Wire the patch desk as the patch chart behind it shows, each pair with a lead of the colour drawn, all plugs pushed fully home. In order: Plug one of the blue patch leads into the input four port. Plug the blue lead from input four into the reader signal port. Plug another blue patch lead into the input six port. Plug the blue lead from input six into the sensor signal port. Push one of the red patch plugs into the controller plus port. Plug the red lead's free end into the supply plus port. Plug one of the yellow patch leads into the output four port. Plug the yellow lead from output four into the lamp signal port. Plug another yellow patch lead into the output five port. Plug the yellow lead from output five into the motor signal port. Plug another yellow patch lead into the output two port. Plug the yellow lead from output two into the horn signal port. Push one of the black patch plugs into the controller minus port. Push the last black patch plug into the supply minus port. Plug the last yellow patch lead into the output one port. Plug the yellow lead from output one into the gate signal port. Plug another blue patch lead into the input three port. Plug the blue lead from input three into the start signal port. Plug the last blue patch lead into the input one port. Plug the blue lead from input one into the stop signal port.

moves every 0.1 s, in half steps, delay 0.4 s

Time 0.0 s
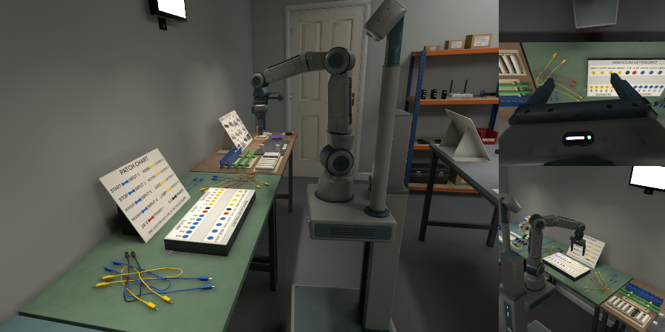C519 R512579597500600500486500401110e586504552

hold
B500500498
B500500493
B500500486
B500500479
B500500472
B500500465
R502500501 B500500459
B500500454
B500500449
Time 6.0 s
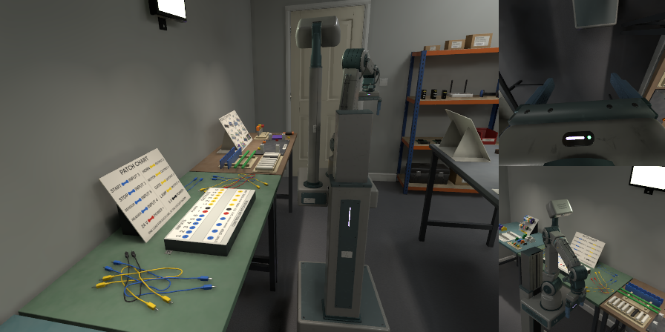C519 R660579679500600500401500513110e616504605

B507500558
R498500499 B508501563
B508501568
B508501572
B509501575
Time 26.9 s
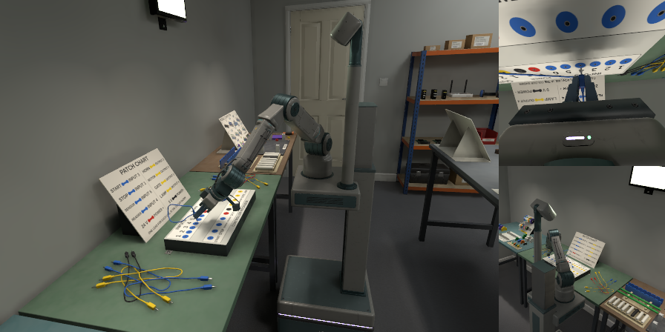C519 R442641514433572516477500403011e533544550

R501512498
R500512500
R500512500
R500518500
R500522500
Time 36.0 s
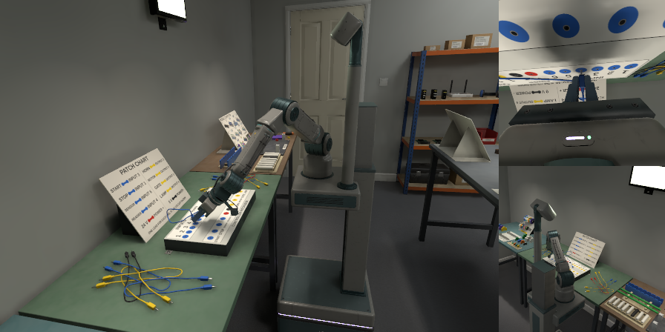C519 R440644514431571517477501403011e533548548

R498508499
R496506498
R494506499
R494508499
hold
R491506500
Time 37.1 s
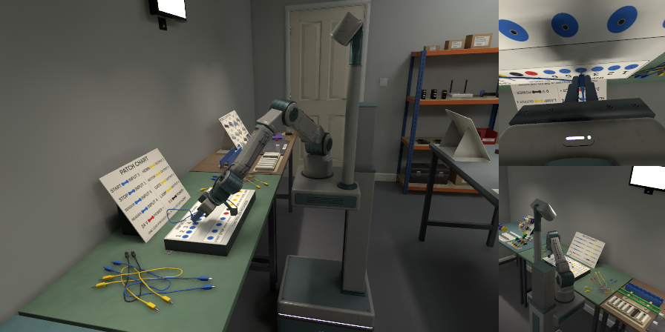C519 R440644514432571519476503403011e532549548

R491506509
R492506511
R493506512
R495506513
hold
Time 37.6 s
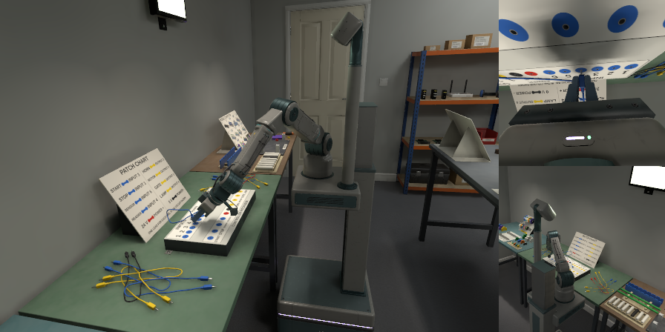C519 R440644514432571517477502403011e532548548

R497506514
R499508515
R501508516
R501508514
R502508510
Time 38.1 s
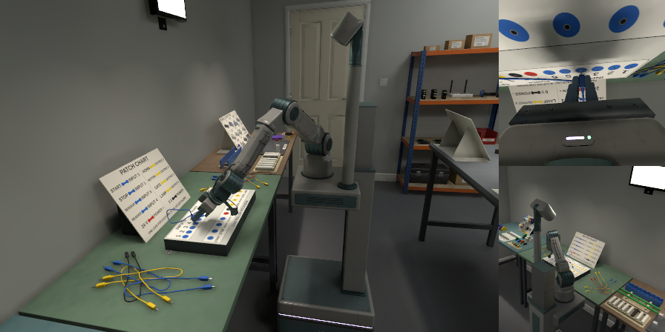C519 R440644514431571516478501403011e533547548

R501508507504498497500
R501508503504496497500
R500508500504496497500
R498508499
R499508497501498498500
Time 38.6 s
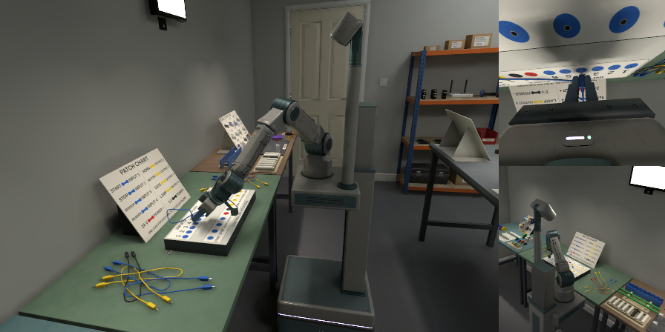C519 R440644514431570516478500402011e533547548

R500508496
hold
hold
R501508494
hold
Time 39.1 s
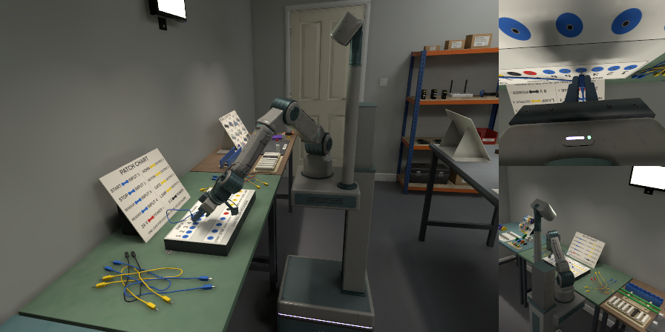C519 R440644514431570516480502402011e533548548

R500508491
R501506489
R500506487
R499506486
R499506484
hold
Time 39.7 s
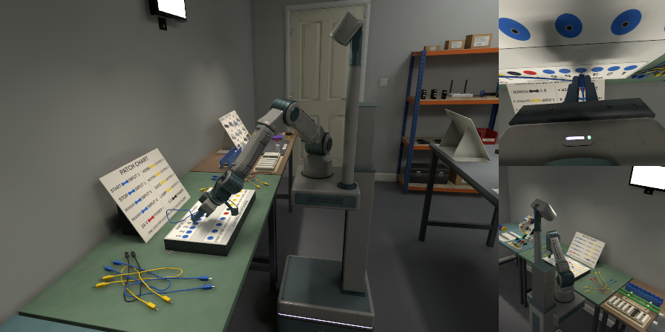C519 R440644514431570517480503402011e533548548

R501508489498498499500
R501508494501500498500
R502510496503500499500
R499502497500500500500
hold
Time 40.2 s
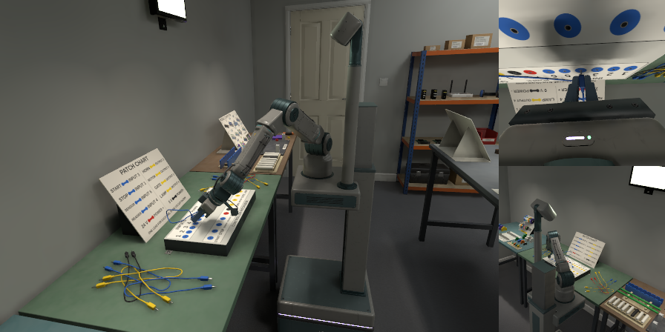C519 R440645514431570518479505402011e532549547

R499502497
R499502497
hold
R500500500500500500500 B500500500
hold
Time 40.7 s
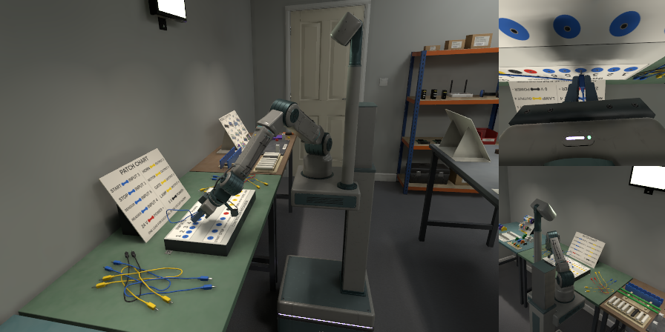C519 R440645514431570519479506402011e533549547

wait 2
R500500500500500500514
R500500500500500500506
hold
R500500500
hold
R500494500498500499500
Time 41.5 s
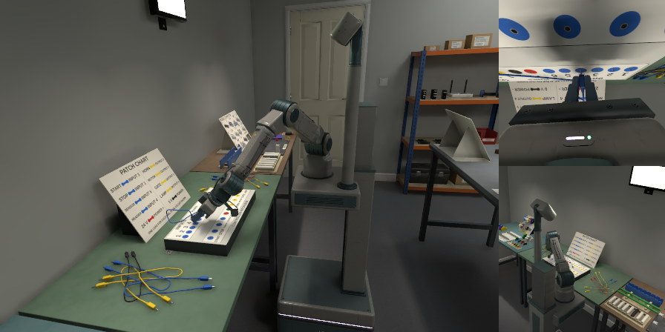C519 R440645514431570520479506403024e533549547

R500490500498498499483
R500492500
hold
hold
hold
R500502500
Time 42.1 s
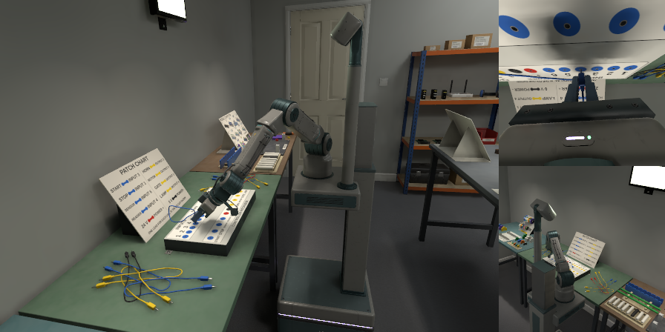C519 R440644514431570519479506402011e533548548

R504506500
R504510500
R504512500498500499500
R504514500
R504518500
R505518498
